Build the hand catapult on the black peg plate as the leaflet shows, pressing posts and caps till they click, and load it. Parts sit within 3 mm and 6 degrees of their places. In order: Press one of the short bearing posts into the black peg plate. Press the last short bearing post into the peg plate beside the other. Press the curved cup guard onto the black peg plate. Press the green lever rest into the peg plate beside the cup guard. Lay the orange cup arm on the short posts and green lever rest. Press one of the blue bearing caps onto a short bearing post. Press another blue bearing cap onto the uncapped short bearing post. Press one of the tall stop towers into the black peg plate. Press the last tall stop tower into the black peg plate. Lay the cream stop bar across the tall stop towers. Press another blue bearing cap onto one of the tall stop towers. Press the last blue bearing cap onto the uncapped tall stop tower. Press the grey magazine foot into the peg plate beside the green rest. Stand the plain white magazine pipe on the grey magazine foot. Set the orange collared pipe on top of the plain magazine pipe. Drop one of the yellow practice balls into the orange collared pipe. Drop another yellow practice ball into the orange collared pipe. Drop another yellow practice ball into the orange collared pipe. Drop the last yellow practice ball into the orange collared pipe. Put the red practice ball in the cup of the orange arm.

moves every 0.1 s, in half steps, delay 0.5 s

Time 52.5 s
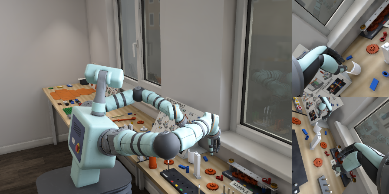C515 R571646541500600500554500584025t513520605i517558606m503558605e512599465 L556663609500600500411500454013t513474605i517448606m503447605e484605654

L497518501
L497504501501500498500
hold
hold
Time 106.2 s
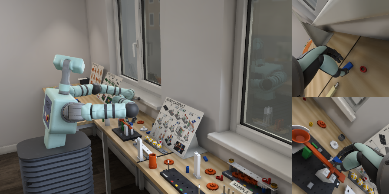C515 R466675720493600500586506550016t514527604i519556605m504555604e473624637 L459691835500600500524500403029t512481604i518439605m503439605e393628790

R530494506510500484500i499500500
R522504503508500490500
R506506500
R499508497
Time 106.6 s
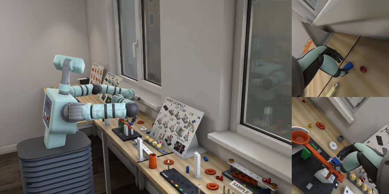C515 R466672720500600503586499550025t513521604i519559605m504558604e473622637 L459691835500600500524500403029t512481604i518439605m503439605e393628790

R497512497
Rt499499500
R501508498
R501496498t499497501
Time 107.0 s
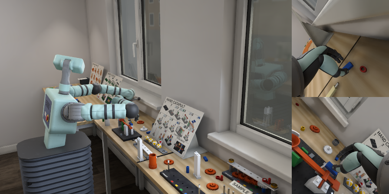C515 R471672721507599508586490550026t513520604i518559605m504559605e473625635 L459691835500600500524500403029t512481604i518439605m503439605e393628790

R500484500
R498484499
Rt500501500
Rt500501500
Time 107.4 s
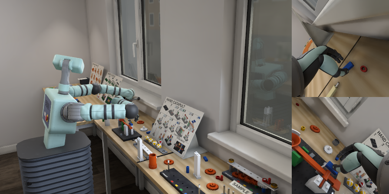C515 R470673721507599508586490550025t513521604i518559605m504559605e473625635 L458690835500600500524500403029t512481604i518439605m503439605e393628790

hold
L499500497
L497514497
R499496497 L496524494
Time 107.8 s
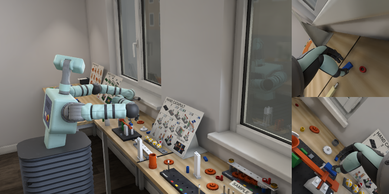C515 R471671721507599508586490550028t512518605i518559605m504559605e473624635 L459691835500600500524500403029t512481604i518439605m503439605e393628790

L498522495
L497514497
L497506497
hold
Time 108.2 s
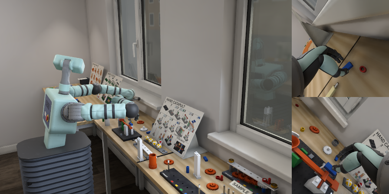C515 R471671721507599508586490550027t513519605i518559605m504559605e473624635 L459692835500600500524500403029t512481604i518439605m503439605e394629790

hold
hold
hold
hold
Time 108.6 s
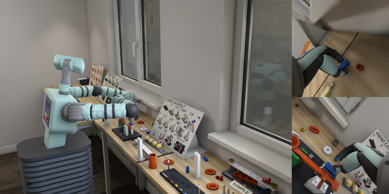C515 R471671721507599508586490550027t513519605i518559605m504559605e473624635 L459697835500600500524500403029t512481604i518439605m503439605e394632789

L498494495
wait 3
Lt501494501i501504501m500504501
Lt501490499i501508498m500508497
Lt501488498i501509498m500508497
Lt502487497i500508498m500508497
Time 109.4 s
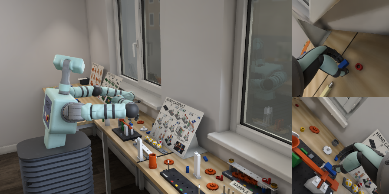C515 R471671721507599508586490550027t513519605i518559605m504559605e473624635 L459696834500600500524500403029t512481604i518439605m503439605e394632789

Lt502488497i500508497m500508496
Lt501488497i499508497
Lt500487496
hold
Lt499486495
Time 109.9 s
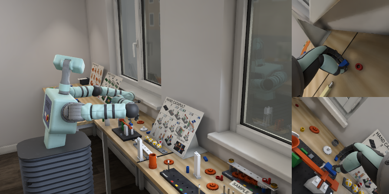C515 R471671721507599508586490550027t513519605i518559605m504559605e473624635 L459696834500600500524500403013t513472603i519447604m503447603e394632789

hold
Lm501505498
hold
R499494497t500498500i500502500m500503501 L495492496
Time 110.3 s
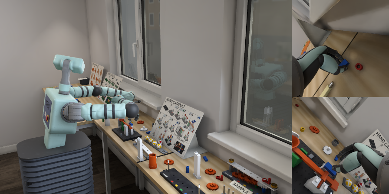C515 R471671721507599508586490550027t513519605i518559605m504559605e473624635 L459696834500600500524500403011t514472604i518448603m503449601e394632789

R499476491 L494470492500502500500
R502458477500502500500m500502500 L496446482500504500500
R504454451497502501500 L497438454498514499500e479454523
R507458424497502501500 L495440428498524499500e472450526
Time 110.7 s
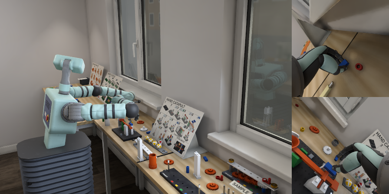C515 R471671721507599508586490550027t513519605i518559605m504559605e473624635 L459696834500600500524500403011t513472604i518448603m504449602e394632789

R510466410497502501500 L497448412498528499500e472456520
R514474405497504503500 L497458404498532499500
R514478403497504503500 L497466399497532501500
R513482403497504503500 L497470399496532501500
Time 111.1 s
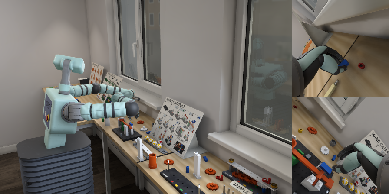C515 R471664716507600507586490550031t512518605i518561605m504561605e473619630 L459688830501600500518500402011t513472604i518448603m504449602e390624793

R513486401497504503500 L499474398496534501500
R513486401497502503500 L497476398496534501500
R513488403497502503500 L497478398496534501500
R513490403495504502500 L497480398497536501500
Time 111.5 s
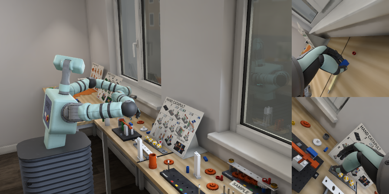C515 R474658695506600506588492548031t512517605i518561605m504561605e470613608 L458679809501600499495499400011t513472604i518448603m504449602e384615797

R513490403495504502500 L497482398497536501500
R513492403497504503500 L499484398496534501500
R513494403497502503500 L497486399496534501500
R512496405497502503500 L497486399496534501500
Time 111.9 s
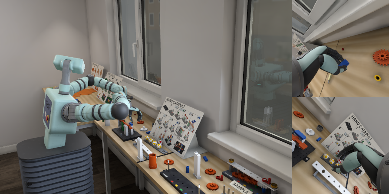C515 R478656674504600505589494546031t512517605i518561605m504561605e458608586 L458674787501600497469497405011t513472604i518448603m504449602e384611797

R510498410497504503500 L499486400496534501500
R509500419 L497488398497534501500
R508504433497502501500e452488485 L497492399497534501500
R505508449497502501500 L499492400496534501500
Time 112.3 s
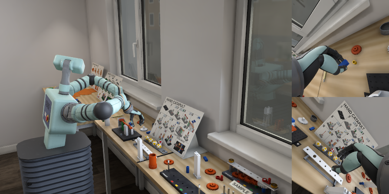C515 R481655652502600502590497544031t512517605i518561605m504561605e438600569 L458671764500600495445496417011t513472604i518448603m504449602e388609793

R502514469 L498494402496534501500
R499520485 L496496408497532501500
R498512495 L496498420498528499500
L498502434498524499500
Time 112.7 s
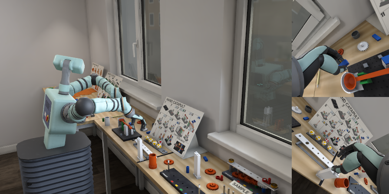C515 R483655633500600501591499542031t512517605i518561605m504561605e421594563 L458668741497600494425494434011t513472604i518448603m504449602e396609786

L497508454497516501500
L497512473497510501500
L498512489
L497510497
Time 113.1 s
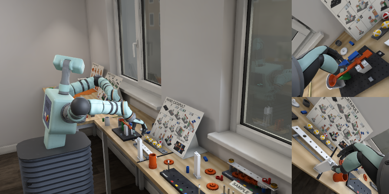C515 R484659629500600500591500542031t512517605i518561605m504561605e419594563 L458668720495600494411493454011t513472604i518448603m504449602e404610778

L498508499499500497500
L497504501
hold
L497498501
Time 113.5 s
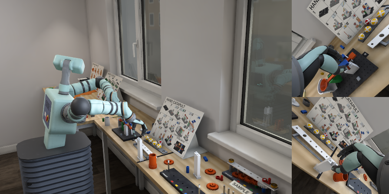C515 R484659629500600500591500542031t512517605i518561605m504561605e419594563 L458671713494600493408491462011t513472604i518448603m504449602e407613774

hold
L497498501
hold
hold
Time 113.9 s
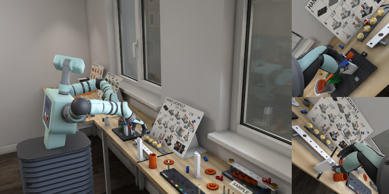C515 R484659629500600500591500542031t512517605i518561605m504561605e419594563 L458673713495600493408492462011t513472604i518448603m504449602e407614774

R497496501
hold
R497496503 L497498501
L497498503
hold
R497496501
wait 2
R497496501 L497502501503492499500
L497504501503486497500
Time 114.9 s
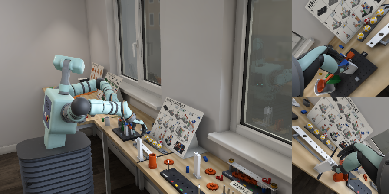C515 R484659629500600500591500542031t512517605i518561605m504561605e419594563 L458673713495600493408492462011t513472604i518448603m504449602e407614775

L499502502503490499500
L497504501
hold
L494500500
L496502499
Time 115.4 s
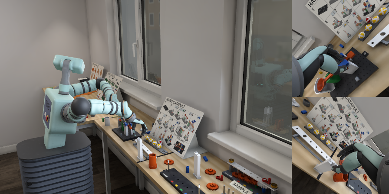C515 R484659629500600500591500542031t512517605i518561605m504561605e419594563 L458674713496600494410494457011t513472604i518448603m504449602e408614773

hold
L497502501
L499502502
hold
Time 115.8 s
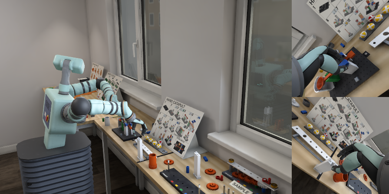C515 R484659629500600500591500542031t512517605i518561605m504561605e419594563 L458675713496600494410494456011t513472604i518448603m504449602e408614773

L497502501
hold
hold
hold
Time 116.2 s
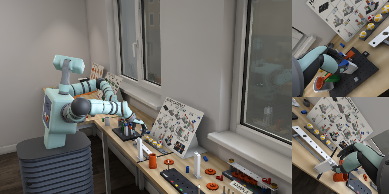C515 R484659629500600500591500542031t512517605i518561605m504561605e419594563 L458675713496600494410494456011t513472604i518448603m504449602e408614772

L497496501t500493498i500503499m500503499
L497494501t500501500i500501500m500501500
Li500499500m500499500
Lt500501500i500498500m500498500
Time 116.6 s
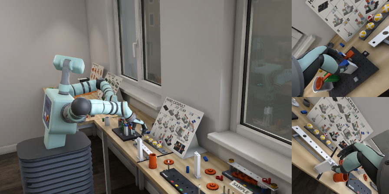C515 R484659629500600500591500542031t512517605i518561605m504561605e419594563 L458676713496600494410494456011t513472604i518448603m504449602e408614772

Lt500501500
hold
hold
L497494501501500498500t500501500
L496482501504500489500t500503500i500499501m500498501
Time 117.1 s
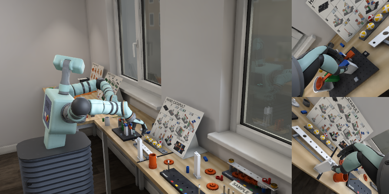C515 R484659629500600500591500542031t512517605i518561605m504561605e419594563 L458675713496600494410494456014t513474604i518447603m504447602e408614773

L496472501509500480500t500504500i499497501m500497502
L507480509512500479500i499497502m500497503
L519492517512500479500i499497501m500497502
L512502515506500487500i500498501
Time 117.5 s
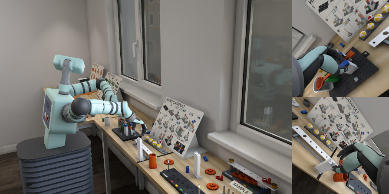C515 R484659629500600500591500542031t512517605i518561605m504561605e419594563 L458675713496600494410494456016t513475604i518446603m504446602e408614773

L502508507
L497510501501500498500
L497510501
Lt500501501
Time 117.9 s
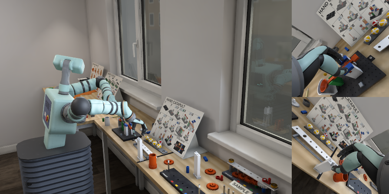C515 R484659629500600500591500542031t512517605i518561605m504561605e419594563 L461671715512599502411512456023t513479604i518443605m504443605e408612772

L499506502t500502501
L499496502
L499484502
L498484499t500502501
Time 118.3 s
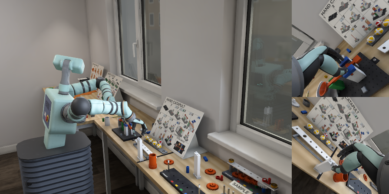C515 R484659629500600500591500542031t512517605i518561605m504561605e419594563 L461673716514599503411514457023t513478604i518442605m504442605e408613772

L496490499t500501500
L496494501t500499500
hold
R497500501 Lt500499500
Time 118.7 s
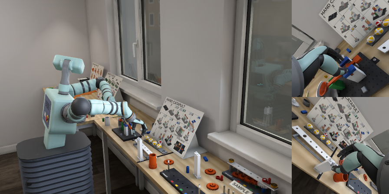C515 R484659629500600500591500542031t512517605i518561605m504561605e419594563 L462672716513599503411513456025t513479604i518442605m504442605e408612772

R497514501
R497528501
R498534499
R498534499
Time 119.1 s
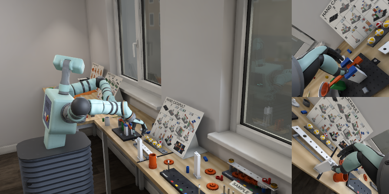C515 R484659629500600500591500542031t512517605i518561605m504561605e419594563 L462671716514599503411514457025t513480605i518442605m504442605e408611772

R496534501
R496532501
R498526499
R497516501
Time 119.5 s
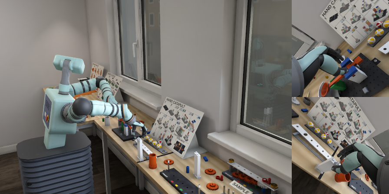C515 R484665629500600500591500542031t512517605i518561605m504561605e421594563 L462671716514599503411514456025t513479605i518442605m504442605e408611772

hold
hold
hold
Rt500506501i501497501m499497501
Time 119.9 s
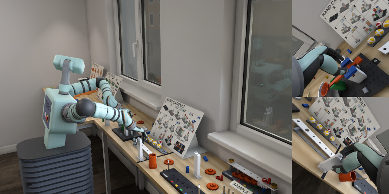C515 R484673629500600500591500542031t512517605i518561605m504561605e425596564 L462671716514599503411514456025t513479605i518442605m504442605e408611772

Rt501513498i501493499m500493498
hold
Rt502513497i500493498m500493497
Rt502512497i499493498m500493497
Rt502511497i499493498
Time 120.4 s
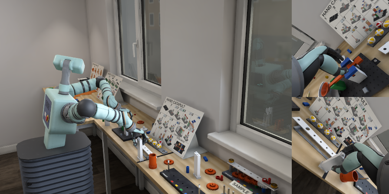C515 R484674629500600500591500542030t512518605i518560606m503561605e425596564 L462671716514599503411514456025t513479605i518442605m504442605e408611772

Rt501512496m501494497
Rt500512496
hold
hold
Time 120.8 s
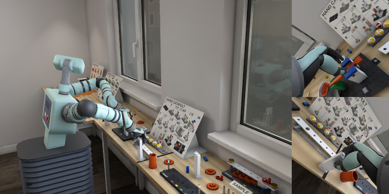C515 R484674629500600500591500542012t514529604i519554605m503554603e425596564 L462671716514599503411514456025t513479605i518442605m504442605e408611772

R500470506 L494470506
R504444518 L489442519500502500500
R511440548 L477434543499506502500
R518446576500498500500 L466438567499510504500
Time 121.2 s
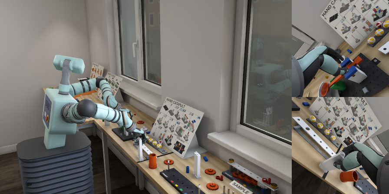C515 R484674629500600500591500542011t514530604i519554605m504553603e425596564 L462671716514599503411514456025t513479605i518442605m504442605e408611772

R521456592 L460446584499514504500
R521466598500498500500 L458456591499514504500
R518472601500496500500e594532560 L456464591501514504500
R513474602e590528571 L453466592500514506500
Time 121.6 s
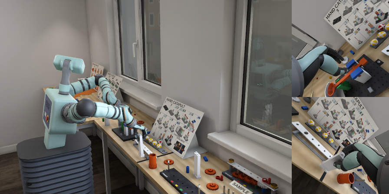C515 R486665634500600500591500542011t514530604i519554605m504553602e427596565 L459661721513599503410513458024t513479605i518442605m504442605e403605778

R506478604501496498500e583526579 L453470594500514506500
R502482604501496498500e574522587 L453474594501516504500
R497486605501496498500e565520593 L454476596501516504500
R490490607501496498500e556516596 L454480596501514504500
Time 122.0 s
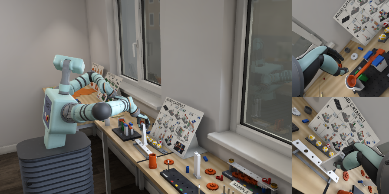C515 R491658656499600500590501544011t514529604i519554605m504553602e446604574 L450651740511599501406511468024t513479605i518442605m504442605e383603795

R481492603501496498500e544506598 L455482594501514504500
R475494602501496498500 L453482594502516507500
R468498599503496499500 L453486594502516507500
R459504594503496499500 L455488592501516504500
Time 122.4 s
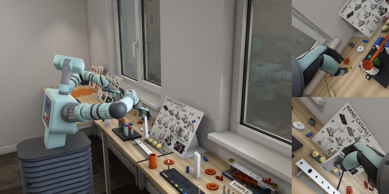C515 R492654679499600499589501546011t514529604i519554604m504553602e463608594 L440646761508600500402507480024t513479605i518442605m504442605e357603805

R453510587502496501500 L457490589501514504500
R449514580502496501500 L459494581502514505500
R452518564501496498500 L468498567503512503500
R460524548 L473502552503510503500
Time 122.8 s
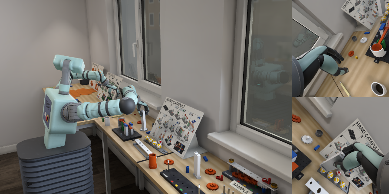C515 R487654703499600499587501549011t514529604i519554604m504553602e471609616 L430643782503600499400503491024t513479605i518442605m504442605e335602805

R473530529502498501500 L483512532
R485530514 L491518514
R492522504 L497512503
R496512499 L499502497500502500500
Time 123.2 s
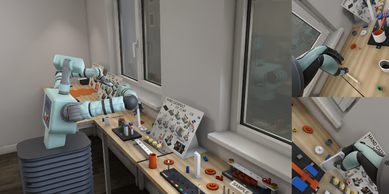C515 R476657721500600499586501551011t514529604i519554604m504553602e472611635 L421642801501600499400501502024t513479605i518442605m504442605e324601803

R497506497
R499504497
hold
R499500496
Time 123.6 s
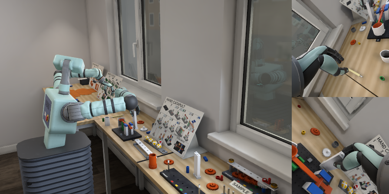C515 R472664726499600500585501552011t514529604i519554604m504553602e472614641 L419646806500600500400500504024t513479605i518442605m504442605e322601802

hold
R499496497
hold
hold
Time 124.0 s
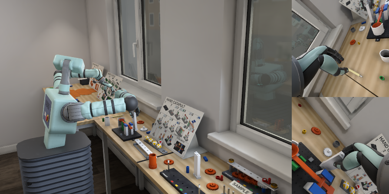C515 R472666726499600500585501552011t514529604i519554604m504553602e472615641 L419646806500600500400500505024t513479605i518442605m504442605e322601802

hold
hold
R499498496 L499496496
R500498494 L500496494
hold
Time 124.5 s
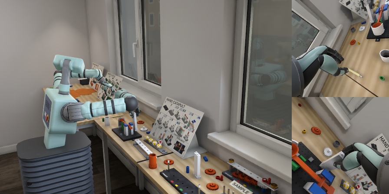C515 R472666726499600500585501552011t514529604i519554604m504553602e472615641 L419646806500600500400500505024t513479605i518442605m504442605e322601802

R499496496
hold
R499496497
R499498497501500503500
R501502498502500507500
R501502496503500510500
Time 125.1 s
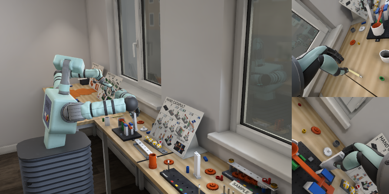C515 R472666725499600500585501552011t514529604i519554604m504553602e472616640 L419646805500600500400500505024t513479605i518442605m504442605e323601802

R499502496
R497502497
R499500497
hold
R501498498
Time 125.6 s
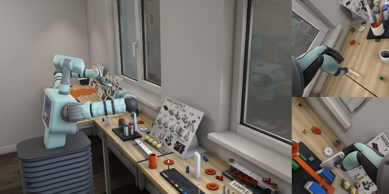C515 R472667725496600501585503552011t514529604i519554604m504553602e472617639 L419646805500600500400500505024t513479605i518442605m504442605e323601802

R501500498
R499502497
R497502497
hold
